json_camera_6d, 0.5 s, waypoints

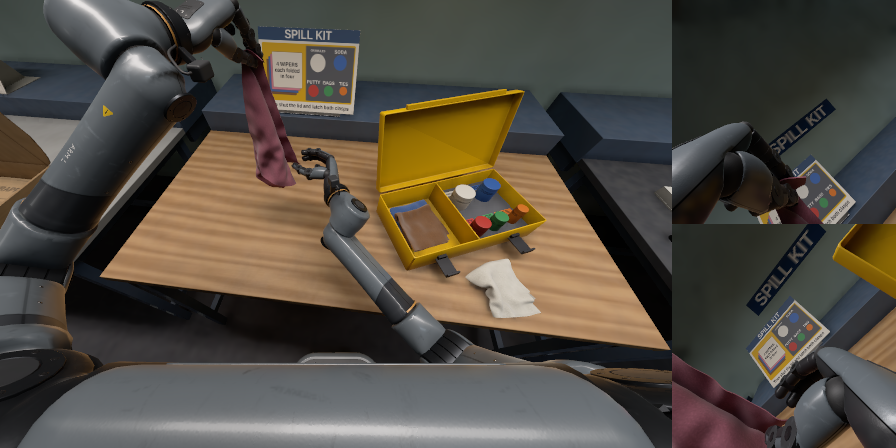R -92 -171 610, -89 -35 29, 45 -73 51, 31, tips 16 23 123, 26 71 125, 6 71 125, -13 40 67. L -156 -315 416, 27 -8 96, -31 94 16, 0, tips 17 -38 125, 24 -53 126, 6 -52 125, -14 -43 56. Base. Head 0 55. Camera 656, 0 -57 -82
{"right": {"position": [-0.092, -0.171, 0.610], "rotation": [-0.032, -0.590, -0.806, 0.454, -0.727, 0.514], "gripper": 0.031, "thumb": [0.016, 0.023, 0.123], "index": [0.026, 0.071, 0.125], "middle": [0.006, 0.071, 0.125], "ring": [-0.013, 0.040, 0.067]}, "left": {"position": [-0.156, -0.315, 0.416], "rotation": [0.912, 0.341, -0.228, -0.309, 0.937, 0.165], "gripper": 0.000, "thumb": [0.017, -0.038, 0.125], "index": [0.024, -0.053, 0.126], "middle": [0.006, -0.052, 0.125], "ring": [-0.014, -0.043, 0.056]}, "base": [0.000, 0.000, 0.000], "head": [0.001, 0.961]}

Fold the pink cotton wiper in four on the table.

{"right": {"position": [-0.111, -0.182, 0.616], "rotation": [-0.033, -0.591, -0.806, 0.455, -0.727, 0.514], "gripper": 0.031, "thumb": [0.016, 0.023, 0.123], "index": [0.025, 0.071, 0.125], "middle": [0.006, 0.071, 0.125], "ring": [-0.013, 0.040, 0.066]}, "left": {"position": [-0.155, -0.315, 0.416], "rotation": [0.912, 0.341, -0.228, -0.309, 0.937, 0.165], "gripper": 0.000, "thumb": [0.019, -0.061, 0.117], "index": [0.023, -0.039, 0.120], "middle": [0.006, -0.041, 0.120], "ring": [-0.013, -0.042, 0.057]}, "base": [0.000, 0.000, 0.000], "head": [0.001, 0.961]}
